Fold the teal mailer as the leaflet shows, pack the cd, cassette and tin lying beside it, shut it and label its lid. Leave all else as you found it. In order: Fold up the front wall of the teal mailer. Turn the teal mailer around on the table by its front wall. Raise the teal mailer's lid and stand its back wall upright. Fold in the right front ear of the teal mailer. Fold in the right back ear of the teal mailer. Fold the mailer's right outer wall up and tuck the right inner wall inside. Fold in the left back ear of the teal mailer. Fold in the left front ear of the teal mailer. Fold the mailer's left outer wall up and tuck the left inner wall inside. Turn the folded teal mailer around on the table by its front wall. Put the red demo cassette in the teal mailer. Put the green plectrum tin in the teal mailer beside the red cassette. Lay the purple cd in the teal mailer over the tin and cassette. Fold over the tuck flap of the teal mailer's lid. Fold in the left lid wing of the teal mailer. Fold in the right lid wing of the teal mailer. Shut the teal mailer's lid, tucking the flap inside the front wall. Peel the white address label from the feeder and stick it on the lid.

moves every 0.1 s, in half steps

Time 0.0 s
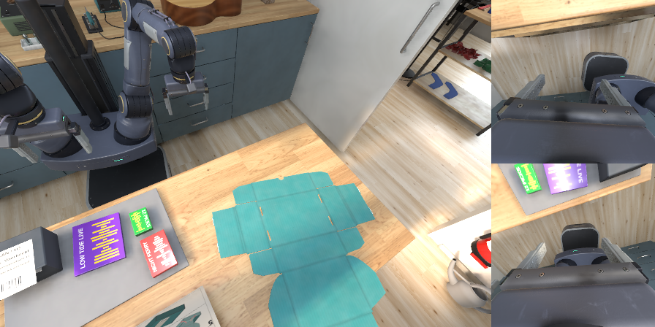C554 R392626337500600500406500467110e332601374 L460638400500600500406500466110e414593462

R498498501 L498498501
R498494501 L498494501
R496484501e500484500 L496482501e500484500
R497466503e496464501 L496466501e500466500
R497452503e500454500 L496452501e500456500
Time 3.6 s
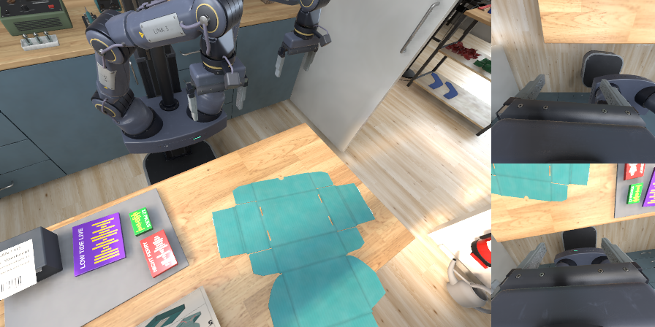C554 R493601363500600500411500454110e427575392 L551613435500600500411500454110e497568490

B513564514
B512559513
B510553512
B509546511
B508540509
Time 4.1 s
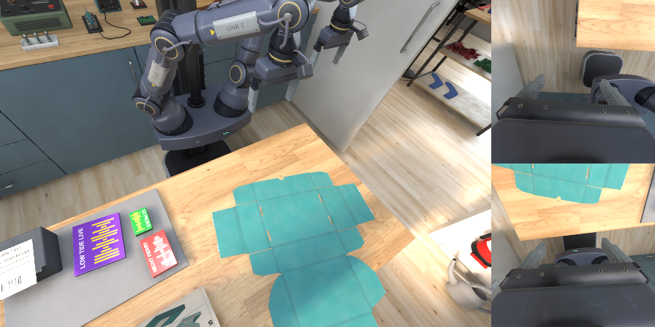C554 R526601375500600500413500450110e459575401 L581613449500600500413500450110e524568502

B506533507
B505525505
B504518504
B502509502
hold
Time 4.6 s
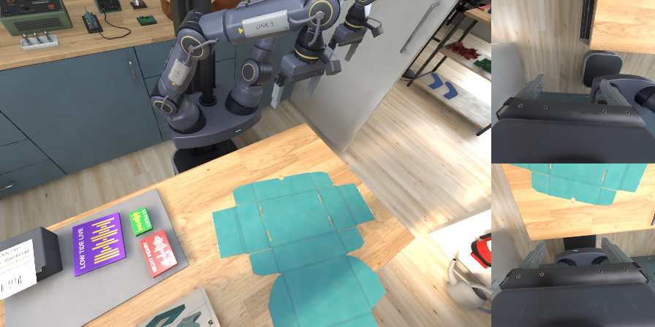C554 R539601380500600500414500449110e472575404 L593613456500600500414500448110e535568507

hold
hold
hold
hold
hold
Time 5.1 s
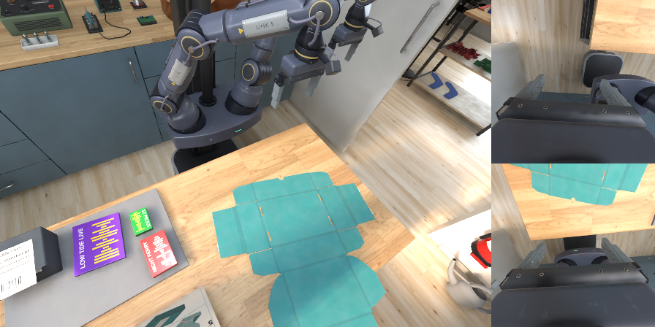C554 R539601380500600500414500449110e472576405 L593613456500600500414500448110e535568507

hold
R499526469503498489460 L481514460500486500500
R499552435504498480460 L465530421498474501500
R495564418507498475460 L454538399498468501500
R499562421506496473500 L455538403498468501500
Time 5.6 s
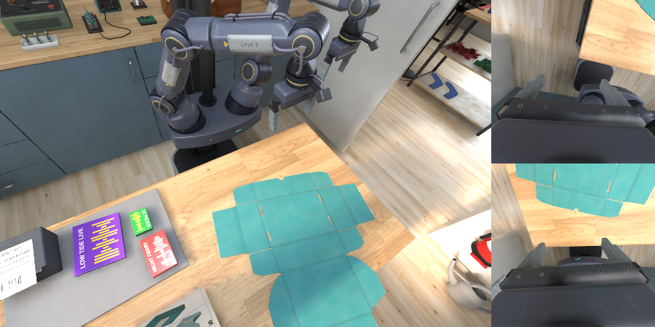C554 R539612367514599504416514448109e465574399 L586620439499600499425499434110e539568504

R499562423504496474500 L457538402498468501500
R499562423504498474460 L458538404497466499500
R499562421506498473460 L457538402497466499500
R497560423506496473460 L458536404498468501500
R497560423504496474460 L460536404498468501500
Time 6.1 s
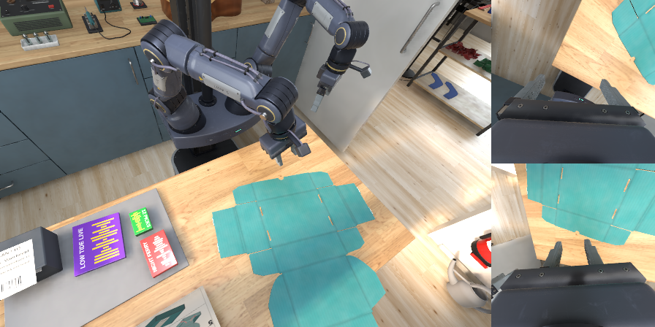C554 R540629347537593510424536446036e455576388 L576630414500600499448499415110e550568491

R500560425504498474460 L460538404498468501500
R499562423507498475471 L457538402496466501500
R500558425507498475500 L458536406496466501500
R497560423504498474500 L458538404498468501500
R498560425504496474500 L460538404497468499500
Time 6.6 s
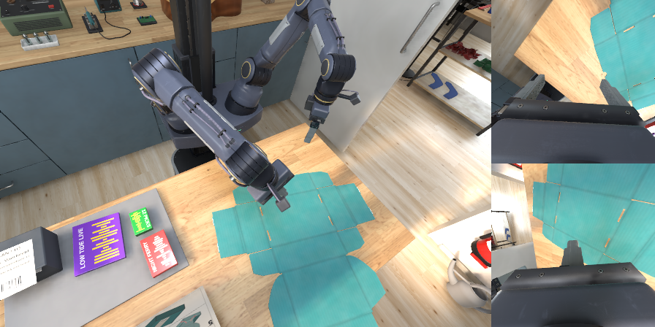C554 R540645326557581516436556447000e452586374 L565640388500600497475497403110e557572470

R498566432506496477500 L459538402497466499500
R500568446505498482500 L460536406498468501500
R499578463502500487500 L458538404496468501500
R499582477501500491500 L460538404496468501500
R500578494 L460536406497468499500
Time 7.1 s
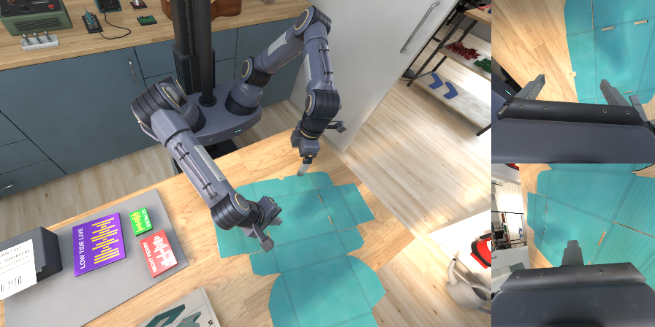C554 R540665314566572520444565448000e451600361 L554651362500600496505496400110e556579444

R500570500 L462538409497468499500
R499556504 L462544426498472501500
R499542503 L467552447496476501500
R499524503 L473562479498484501500
R499518503 L481564508498492501500
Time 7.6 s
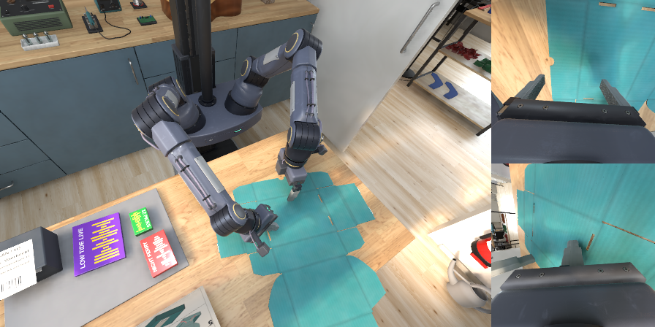C554 R540675314567571519445566448000e451605357 L545665348502600496526495404110e549589427

L490546516498496501500
L495522510e509502503
L499506504
hold
hold
hold
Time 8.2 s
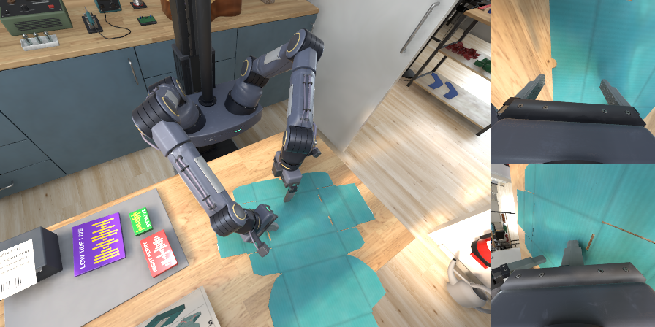C554 R540675314567571520445566448000e451605357 L545670349501600495527495404110e551589427

hold
hold
L501496502
hold
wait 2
L501524497
